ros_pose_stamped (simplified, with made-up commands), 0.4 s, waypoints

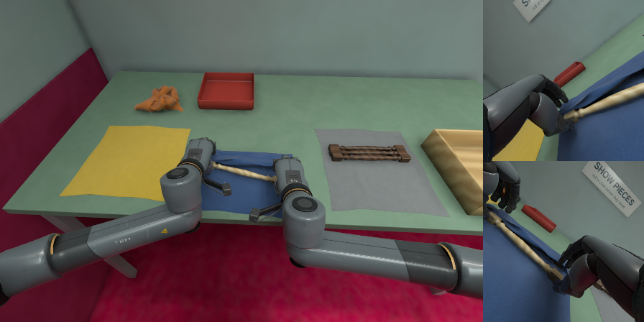R 502 -103 38, 47 -2 -88, 88 -4 47, 36, tips 17 21 123, 26 73 125, 6 73 125, -15 73 121. L 568 96 40, 47 -3 -88, -88 3 -47, 36, tips 17 -20 124, 26 -73 125, 6 -73 125, -15 -73 121. Base. Head 0 49. Camera 128 0 536, 66 0 -75, 0 -100 0
right_pose: {position: {x: 0.5019, y: -0.1033, z: 0.0380}, orientation: {x: 0.702, y: 0.669, z: 0.170, w: 0.175}}
right_gripper: {position: 0.0357}
right_thumb: {thumb_x: 0.0167, thumb_y: 0.0207, thumb_z: 0.1234}
right_index: {index_x: 0.0259, index_y: 0.0726, index_z: 0.1246}
right_middle: {middle_x: 0.0056, middle_y: 0.0732, middle_z: 0.1248}
right_ring: {ring_x: -0.0149, ring_y: 0.0733, ring_z: 0.1211}
left_pose: {position: {x: 0.5676, y: 0.0956, z: 0.0403}, orientation: {x: -0.672, y: 0.699, z: -0.180, w: 0.165}}
left_gripper: {position: 0.0363}
left_thumb: {thumb_x: 0.0167, thumb_y: -0.0203, thumb_z: 0.1237}
left_index: {index_x: 0.0259, index_y: -0.0727, index_z: 0.1250}
left_middle: {middle_x: 0.0056, middle_y: -0.0734, middle_z: 0.1250}
left_ring: {ring_x: -0.0149, ring_y: -0.0729, ring_z: 0.1211}
base: {forward: 0.0000, left: 0.0000, turn_left: 0.000}
head: {pan: 0.002, tilt: 0.849}

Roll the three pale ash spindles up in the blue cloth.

right_pose: {position: {x: 0.5021, y: -0.1036, z: 0.0314}, orientation: {x: 0.702, y: 0.669, z: 0.169, w: 0.173}}
right_gripper: {position: 0.0354}
right_thumb: {thumb_x: 0.0168, thumb_y: 0.0207, thumb_z: 0.1234}
right_index: {index_x: 0.0257, index_y: 0.0727, index_z: 0.1245}
right_middle: {middle_x: 0.0056, middle_y: 0.0735, middle_z: 0.1248}
right_ring: {ring_x: -0.0150, ring_y: 0.0735, ring_z: 0.1210}
left_pose: {position: {x: 0.5679, y: 0.0954, z: 0.0333}, orientation: {x: -0.672, y: 0.699, z: -0.180, w: 0.165}}
left_gripper: {position: 0.0359}
left_thumb: {thumb_x: 0.0168, thumb_y: -0.0200, thumb_z: 0.1236}
left_index: {index_x: 0.0257, index_y: -0.0727, index_z: 0.1250}
left_ring: {ring_x: -0.0149, ring_y: -0.0726, ring_z: 0.1212}
head: {pan: 0.003, tilt: 0.848}
